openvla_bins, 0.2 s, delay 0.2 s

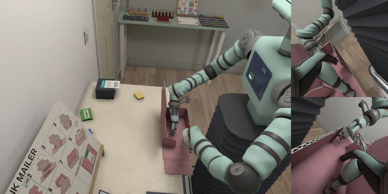R 147 166 1210, -14 77 62, -5 62 -78, 81, tips 13 -11 103, 18 89 104, 4 90 105. L 214 224 1089, 4 73 68, 0 68 -73, 81, tips 13 10 103, 16 -91 103, 3 -89 105. Base. Camera 907, 6 -76 -64

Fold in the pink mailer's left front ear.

128 128 128 128 128 128 255 128 128 128 128 128 128 128 128 128 116 140 113 128 121 139 255 128 128 128 127 131 129 128 128 128 128 128 128
